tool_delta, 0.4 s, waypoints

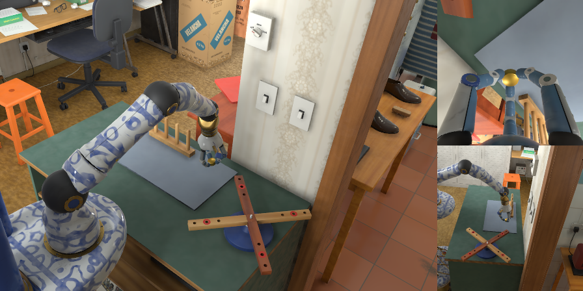R 52 1028 1223, 12 98 13, -98 9 19, 25, tips 0 -20 146, 18 10 147, -19 11 146. Base. Camera 1114, 5 61 79, 100 -8 0

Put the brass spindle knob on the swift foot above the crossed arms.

R575434463512487508485t500514494i481489490m517490491 B500500500
